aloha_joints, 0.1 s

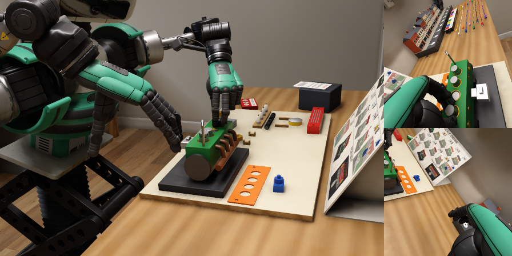R joints 122 93 -76 107 107 -83 -12, 459 -398 1028, 0 1 -100, 87 50 1, 96, tips 15 -12 123, 21 106 124, 4 106 125, -13 107 122, -28 104 102. L joints 113 50 -85 121 95 -58 15, 453 15 930, -5 -6 -100, -51 86 -3, 18, tips 13 -30 125, 24 -62 126, 6 -63 125, -10 -43 56, -22 -42 51. Torso joints 141. Base. Camera 759 -907 1256, -35 87 -34, 93 36 -6
[1.977, 0.867, -1.487, 2.110, 1.657, -1.016, 0.262, 0.19, 0.013, -0.030, 0.125, 0.024, -0.062, 0.126, 0.006, -0.063, 0.125, -0.010, -0.043, 0.056, -0.022, -0.042, 0.051, 2.131, 1.628, -1.325, 1.870, 1.876, -1.452, -0.209, 1.00, 0.015, -0.012, 0.123, 0.021, 0.106, 0.124, 0.004, 0.106, 0.125, -0.013, 0.107, 0.122, -0.028, 0.104, 0.102, 0.141, 0.000, 0.000, 0.000]

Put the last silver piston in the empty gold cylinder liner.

[2.010, 0.860, -1.487, 2.098, 1.686, -1.031, 0.259, 0.31, 0.014, -0.023, 0.125, 0.024, -0.069, 0.125, 0.006, -0.069, 0.125, -0.010, -0.042, 0.059, -0.022, -0.041, 0.053, 2.130, 1.630, -1.326, 1.871, 1.876, -1.449, -0.210, 1.00, 0.015, -0.012, 0.123, 0.021, 0.106, 0.124, 0.004, 0.106, 0.125, -0.013, 0.107, 0.122, -0.028, 0.104, 0.102, 0.142, 0.000, 0.000, 0.000]
